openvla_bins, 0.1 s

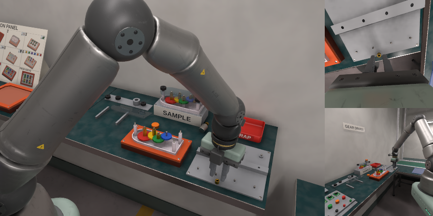R 164 194 749, 0 84 54, 81 31 -49, 23. Base. Camera 601, 0 -84 -54

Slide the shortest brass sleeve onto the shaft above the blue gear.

128 130 129 128 128 128 53 128 128 128
